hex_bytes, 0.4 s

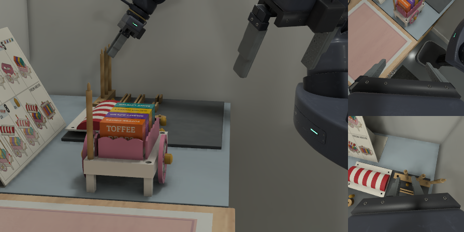R -180 270 1623, -56 82 -13, -22 0 97, 30. L 141 129 719, -25 89 39, 85 0 53, 110. Base. Camera 444, 1 28 96, 100 -2 0

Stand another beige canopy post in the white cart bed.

7FE80099D800800800BAE800800800800800800000800800800
